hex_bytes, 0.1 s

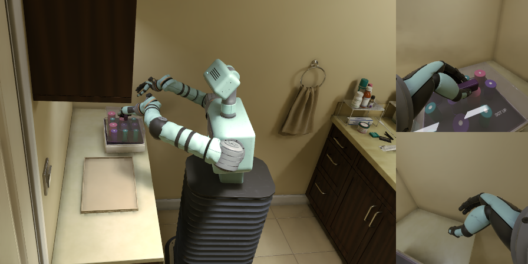R -196 994 1901, -71 68 -16, -22 0 97, 44, tips 13 11 105, 18 67 105, 3 68 106. L -230 1013 1679, -22 77 60, 96 8 25, 13, tips 13 -26 104, 18 -52 105, 4 -52 104. Base. Camera 2013, 8 53 84, 99 -14 0

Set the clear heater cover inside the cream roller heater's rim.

8008008008008008007178008008008008008008008008007DE7E88197BF8087C7FEB800800800800800800800800800800800800
